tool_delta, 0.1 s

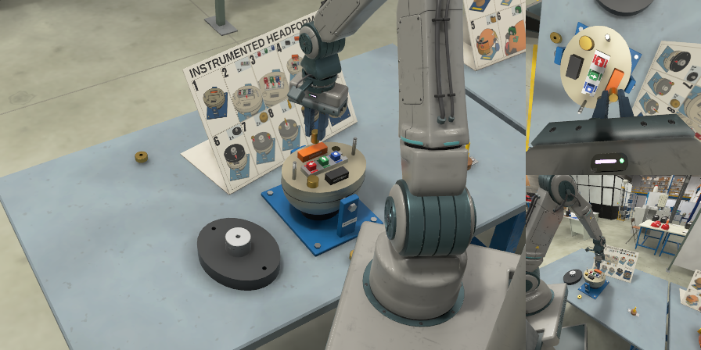R 115 890 1137, 0 100 0, -87 0 49, 17. Base. Camera 1079, 0 66 75, 100 -1 0

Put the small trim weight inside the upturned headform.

R471471509500500499483 B500500500
